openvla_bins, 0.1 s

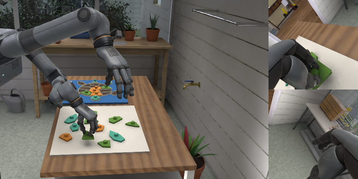R -55 -7 959, -5 94 35, 62 30 -73, 96, tips 17 -13 122, 29 106 123, 6 107 125, -18 107 121. L -224 203 1395, -4 93 35, -96 -14 25, 11, tips 17 -33 123, 25 -60 125, 6 -60 124, -13 -42 57. Base. Camera 1560, 4 -94 -35

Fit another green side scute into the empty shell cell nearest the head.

128 128 128 128 128 128 255 128 128 128 128 128 128 128 128 128 128 128 128 128 119 142 128 138 131 0 128 128 128 128 128 128 128 128 128 128 128 128 128 128 128
